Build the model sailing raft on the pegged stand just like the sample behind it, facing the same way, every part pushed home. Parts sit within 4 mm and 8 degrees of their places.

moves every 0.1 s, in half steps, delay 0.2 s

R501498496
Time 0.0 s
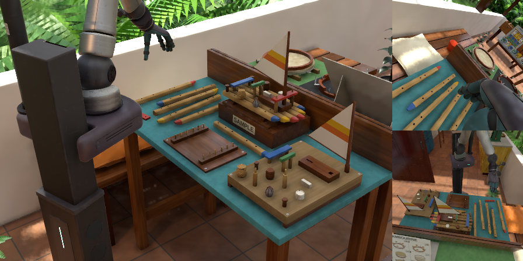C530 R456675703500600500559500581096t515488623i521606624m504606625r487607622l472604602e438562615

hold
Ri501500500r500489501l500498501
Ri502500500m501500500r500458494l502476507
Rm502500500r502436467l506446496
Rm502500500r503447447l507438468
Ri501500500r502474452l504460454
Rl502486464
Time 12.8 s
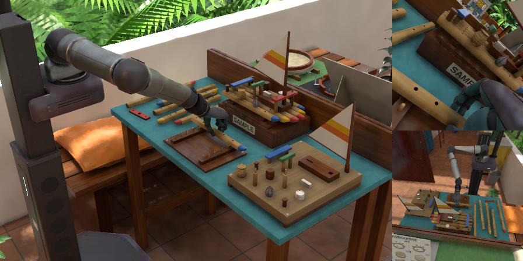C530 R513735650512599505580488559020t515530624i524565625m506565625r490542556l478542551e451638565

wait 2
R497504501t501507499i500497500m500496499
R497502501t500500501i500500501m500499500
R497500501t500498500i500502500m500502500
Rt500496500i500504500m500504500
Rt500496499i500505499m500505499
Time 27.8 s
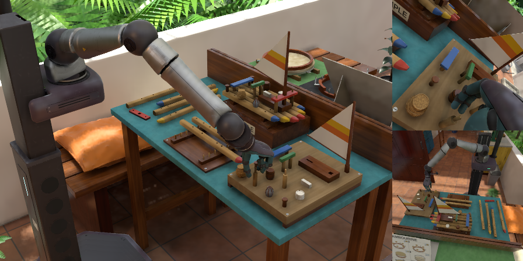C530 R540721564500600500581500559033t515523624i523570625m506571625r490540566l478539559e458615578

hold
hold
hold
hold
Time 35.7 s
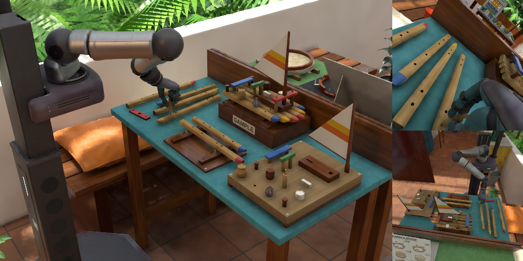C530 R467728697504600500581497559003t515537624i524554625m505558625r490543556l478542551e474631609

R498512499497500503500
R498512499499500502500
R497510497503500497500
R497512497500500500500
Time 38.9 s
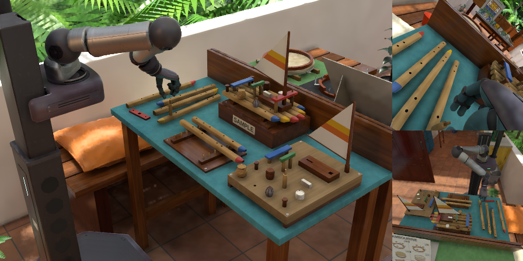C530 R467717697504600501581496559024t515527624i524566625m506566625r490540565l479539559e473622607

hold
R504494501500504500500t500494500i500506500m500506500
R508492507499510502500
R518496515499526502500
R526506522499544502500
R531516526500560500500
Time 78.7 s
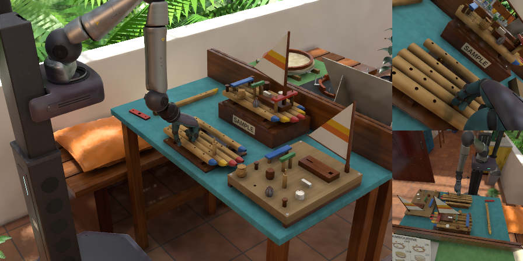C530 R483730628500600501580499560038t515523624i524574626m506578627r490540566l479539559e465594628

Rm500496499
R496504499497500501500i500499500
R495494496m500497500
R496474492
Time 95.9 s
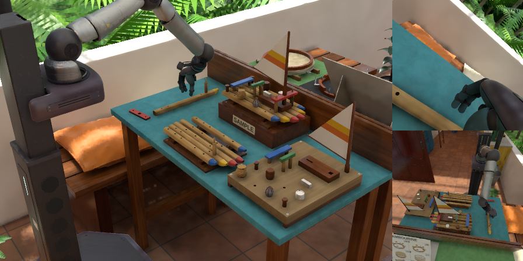C530 R485733732500600500441500581036t515522624i524572625m507573625r490540566l479539560e454615681

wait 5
R500498500
hold
hold
hold
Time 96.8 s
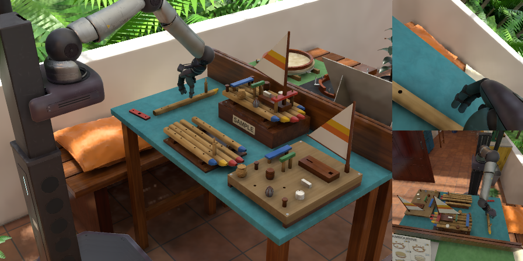C530 R484733732500600500441500581036t515522624i524572625m507573625r490540566l479539560e455616681

R498506495
R498514495
R498526493
R498534493501500498500
R498534495
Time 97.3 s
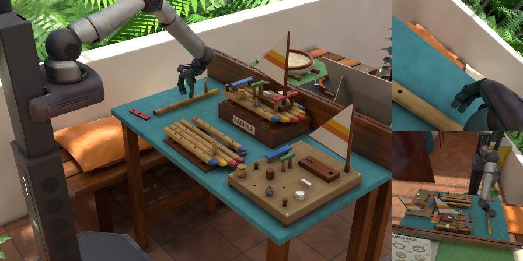C530 R484734732500600500441500581036t515522624i524572625m507573625r490540566l479539560e455617681

R497528497
R499516497
hold
hold
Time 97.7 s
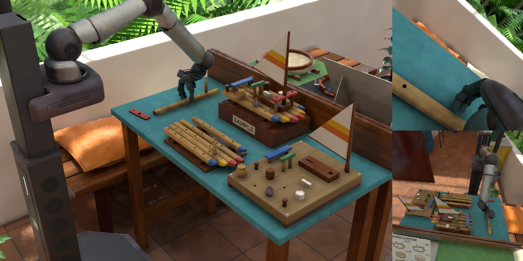C530 R484740731500600500441500581036t515522624i524572625m507573625r490540566l479539560e456621682

hold
Rt500506500i500495500m500495500
hold
Rm500495500
Rt500505500i500495500m500495500
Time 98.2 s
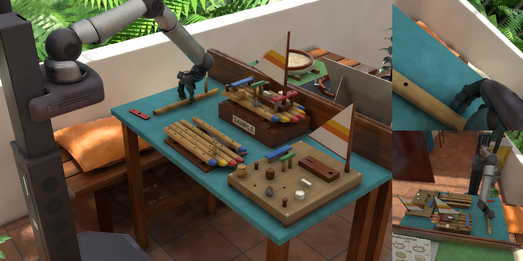C530 R484741731500600500441500581034t515522624i524571625m507572625r490540566l479539560e456621682

Rt500504500i500495500m500495500
Rt500504500i500495500m500495500
Rt500502499i500499499m500499499
Rt501508498i499498499m500498499r500500498l500500498
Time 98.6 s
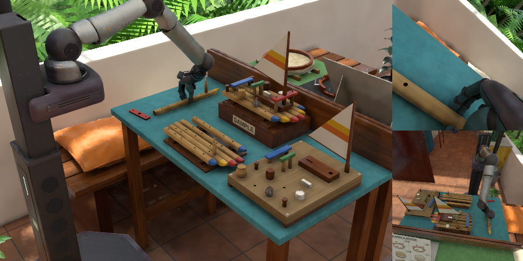C530 R484741731500600500441500581022t515528625i524565626m507566625r490540566l479539560e456621682

Rt501514496i499495499m499496498r500500497
Rt501515496i499494499m499494498l501500497
Ri499492498m499493498r500500497
R501488498m500492497r500500497l501501497
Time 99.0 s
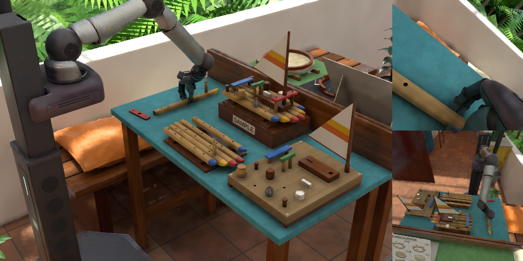C530 R484741731500600500441500581020t515530624i523565626m506565625r490540564l479539558e456621682

R501476498
R499452496t501514496r500500497l500500498
R500428494500502500500r500501497l500500498
R503398484500510500500
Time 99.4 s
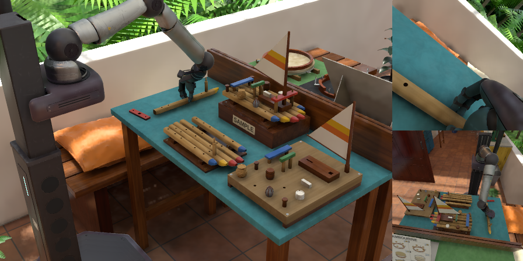C530 R484738731500600500441500581019t515530624i523564625m506564625r490540561l479540555e455619682

R507376468500520500500r500501497l500501498e480392467
R515364446500536500500
R521364423500552500500
R530378396499564502500r500501499l500501499
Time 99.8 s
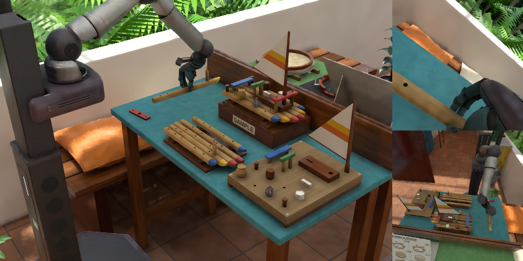C530 R485723729501600500447500585019t515530624i523564625m506564625r490541558l479541553e453608679

R535396377499570502500
R538420361499572502500
R541438351500572500500r499501499l500500499
R544458344500572500500e485442423
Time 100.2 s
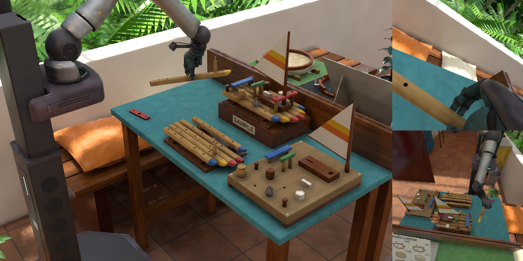C530 R490704712500600500479500598019t515530624i523564625m506564625r490542556l478542552e447587668

R546472338500572500500e490456425
R546486338500572500500e498470432
R546498338498572499500e504480440
R545514340498572499500
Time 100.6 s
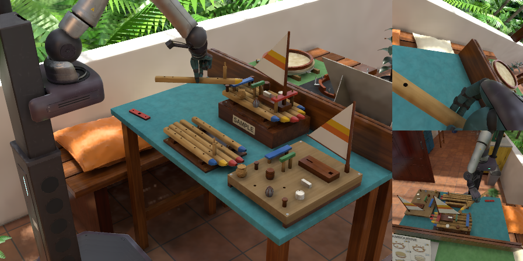C530 R498697687500600500520500598019t515530624i523564625m506564625r490542556l478542551e444575655

R544532344498570499500
R541558353500570500500
R535582368500566500500
R528602395500556500500
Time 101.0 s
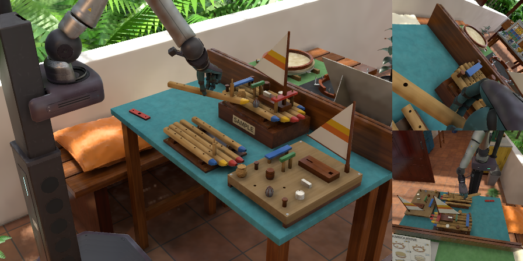C530 R506700662500600500557500582019t515530624i523564625m506564625r490542556l478542551e446573646

R518612426498542499500
R509606456498524499500
R503590478498512499500
R499566491
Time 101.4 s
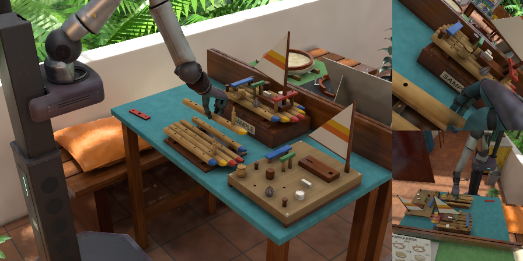C530 R511716645500600500579500561019t515530624i523564625m506564625r490542556l478542551e456583641

R499546497
R498526499
R498512499
hold
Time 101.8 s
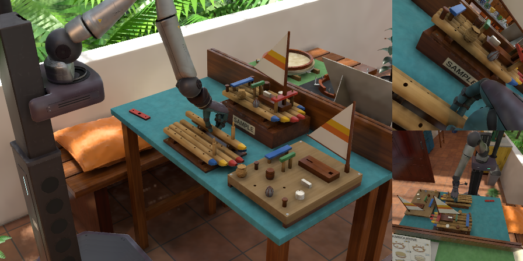C530 R511727643500600500581501559019t515530624i523564625m506564625r490542556l478542551e463593641

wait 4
R497498501
hold
hold
hold
R498504499
R498510499503500499500
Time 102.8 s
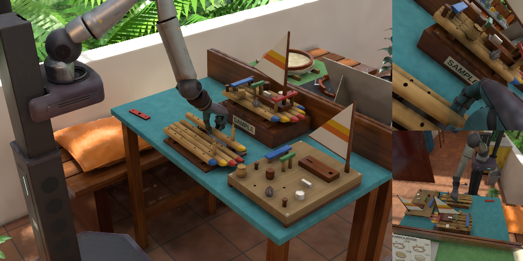C530 R511728643500600499581500559019t515530624i523564625m506564625r490542556l478542551e464595642

R498512499
R498512499
R498510499
R496510499
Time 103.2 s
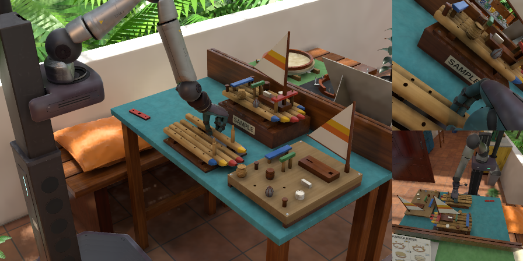C530 R511730644500600500581500559019t515530624i523564625m506564625r490542556l478542551e465596641

R498508499
hold
hold
hold
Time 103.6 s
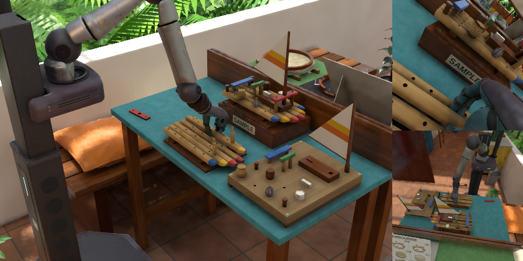C530 R511731643500600501581499559019t515530624i523564625m506564625r490542556l478542551e466597641

R498504499t500507498i500496499m500497499
R496502499t500501500i500500501m500499500
R496500499t500498500i500502500m500502500
Rt500496500i500505500m500504500
Rt500494500i500507500m500506500r500499502l500499501
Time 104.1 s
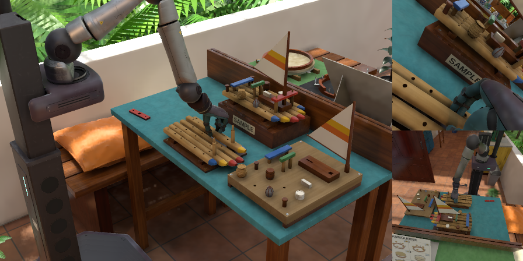C530 R511731644500600500581500559020t515529624i524564626m507565625r490542556l478542551e466597641

R496500499t500493500i500507500m500505500r500498506l501497503
Rt500493500m500503500r500499505l501498505
R498498499t500494500i500504499
Rr500500502
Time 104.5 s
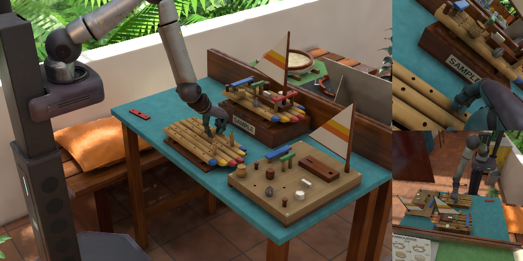C530 R511731644500600501581499559030t515525624i523570626m507570625r490541558l478540552e465597641

Ri501500500r500500502l500501503
Rt500501500i500498500
Rt500503500r500500502
R498490499i500498500r500500502l500500501
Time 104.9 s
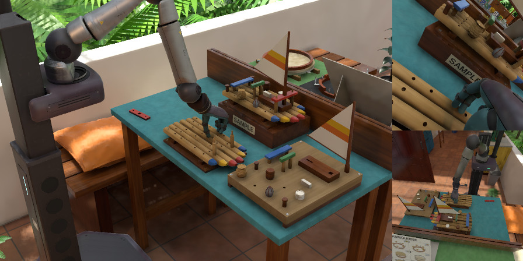C530 R511731644500600501581499559038t515520624i524573625m507571625r490541562l478539556e465597641

R498480499r500500502
R498462499r500500502
R498446499l501500501
R498426499
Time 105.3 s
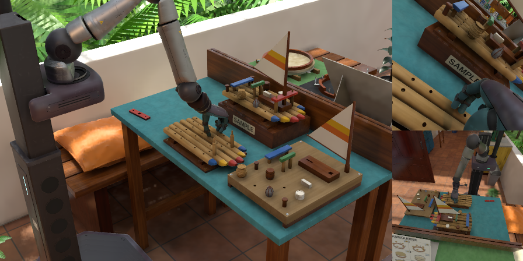C530 R511729644500600501581499559034t515522624i524571625m507571625r490541565l478540558e464595641

R498412499l501499501e453430496
R498408499
R498414499
R498432499
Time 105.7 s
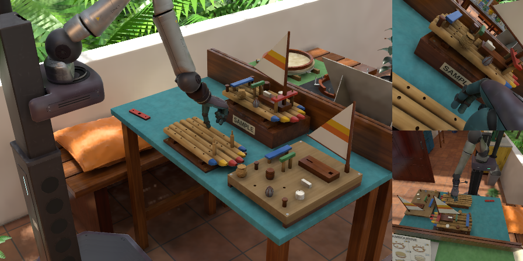C530 R511720644501600501581499559034t515522624i524571625m507571625r490541566l479540559e460587640

R498452499
R498472499
hold
hold
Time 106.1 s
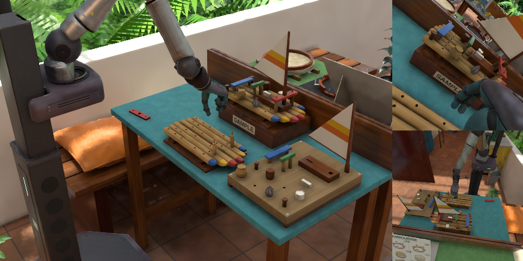C530 R511708643501600500581499559034t515522624i524571625m507571625r490541566l479539559e452578639

hold
hold
B500498500
B499492500
B498483500
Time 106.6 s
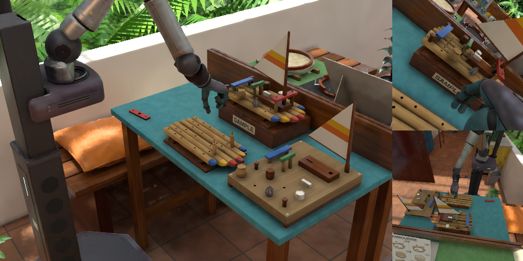C530 R511706644500600500581499559034t515522624i524571625m507571625r490541566l479539559e451577639

R499500496 B496473500
B495464500
B494457500
B493451500
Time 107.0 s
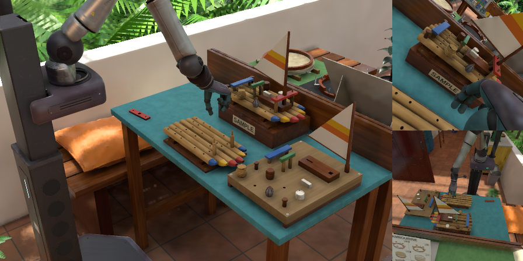C530 R514706638500600500581499559034t515522624i524571625m507571625r490541566l479539559e455577633

B492445501
B492440501
B492436500
B491434500
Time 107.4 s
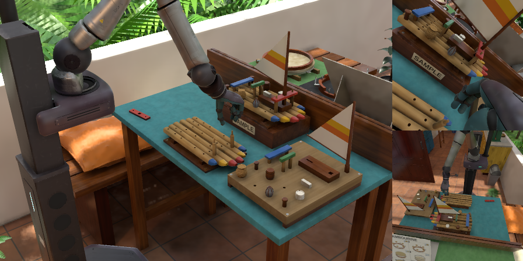C530 R524706619500600500581499559034t515522624i524571625m507571625r490541566l479539559e465577614

B491433501
B491432501
B491433500
B491436500
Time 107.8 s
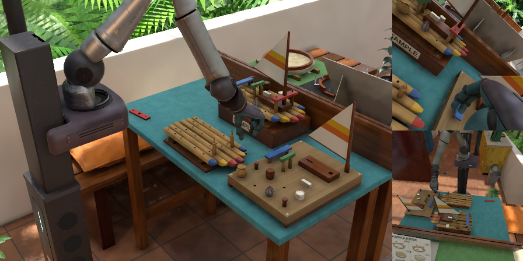C530 R540706590500600501581499559034t515522624i524571625m507571625r490541566l479539559e482577582

B491439500
B492443500
B493449500
B494456501
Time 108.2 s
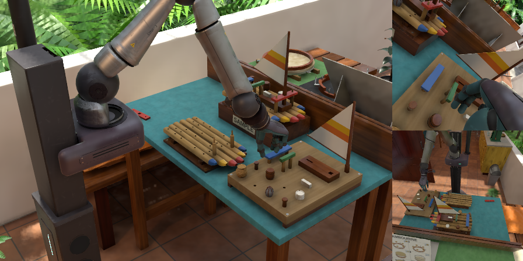C530 R552706568500600501581499559034t515522624i524571625m507571625r490541566l479539559e493577563

B495463501
B496471500
B497480500
B498489500
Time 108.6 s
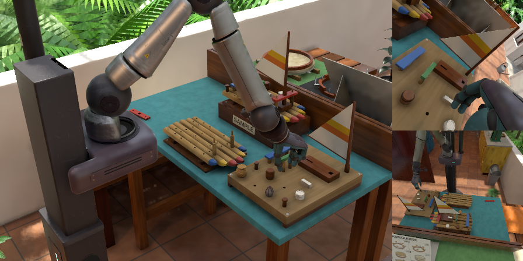C530 R563706549500600501581499559034t515522624i524571625m507571625r490541566l479539559e504577543

hold
hold
hold
hold
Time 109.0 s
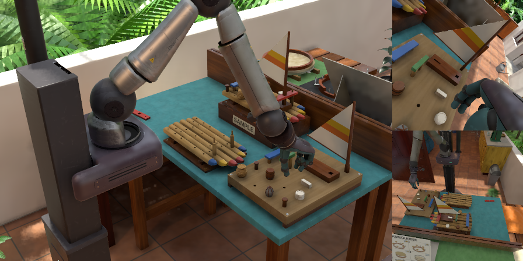C530 R564706545500600501581499559034t515522624i524571625m507571625r490541566l479539559e505577541

hold
R504502506t500490500i500510500m500510500
R511506517t500485500i500515500m500515500
R527514537
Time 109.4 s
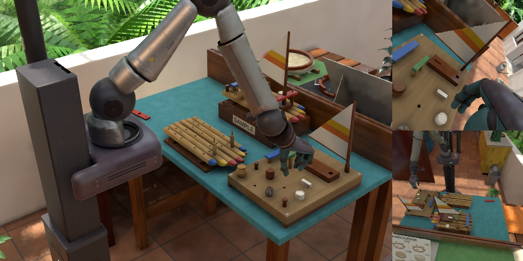C530 R564706545500600501581499559034t515522624i524571625m507571625r490541566l479539559e505577541

R542522555
R562534577
R575542594
R586548611
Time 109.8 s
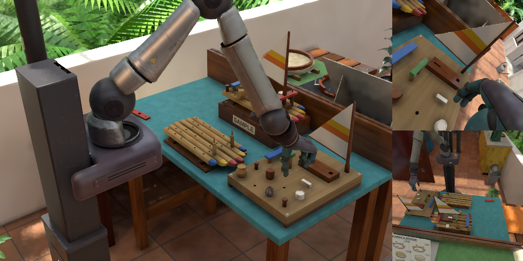C530 R569709551500600501581500559063t515508624i524585625m507586625r490541566l479539559e508582544

R591550616500502500500
R588550613
R579550600
R559552574
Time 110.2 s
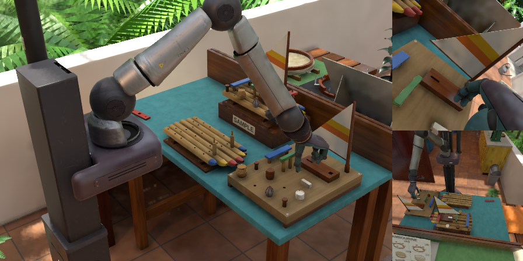C530 R582716567499600500581500559064t515507624i524586625m507586625r490541566l479539559e513590550

R537556547
R517550523
R507540509
R502524501
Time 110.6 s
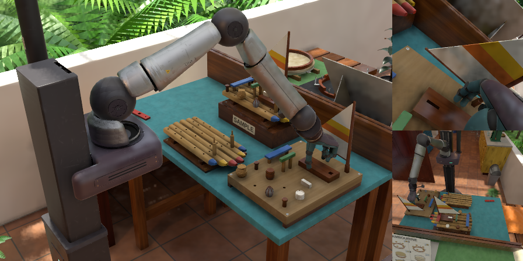C530 R592725580499600500581500559064t515507624i524586625m507586625r490541566l479539559e518603557

hold
hold
R498500499
hold
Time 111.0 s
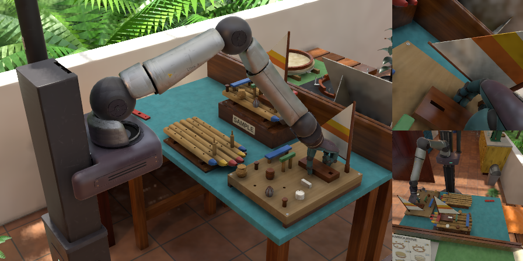C530 R594730582500600500581500559064t515507624i524586625m507586625r490541566l479539559e520608557

hold
Rt500506500i500494500m500495500
hold
Rt500506500m500495500
Rt500505500i500495500m500495500
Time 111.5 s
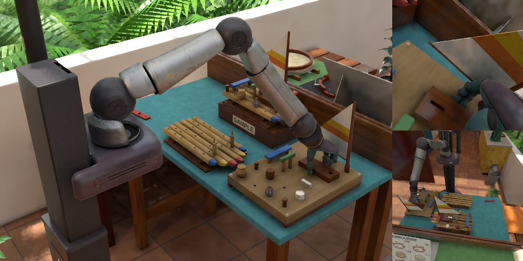C530 R594730582500600501581500559059t515510624i524583625m507584625r490541566l479539559e520608557

Rt500504500i500495500m500495500
Rt500504500m500495500
Rt500502500i500499500m500499500
Rt501509499i499497500m500497499r500500499l500500499
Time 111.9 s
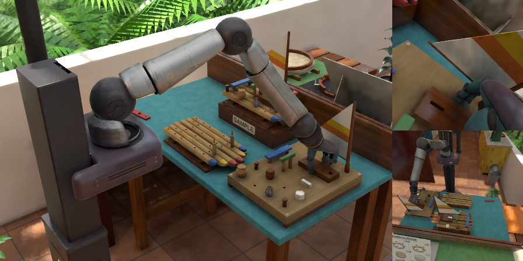C530 R594730582500600501581500559049t515514624i524578625m507578626r490541566l479539559e520608557

Rt501516498i499493499m500494498r500500497l500500497
Rt501518497i499492499m499492498l501500497
R498492499t501518497i499490499m499491498r500500497
R498484499r500500497l501501498
R498470499m500491498l501500498
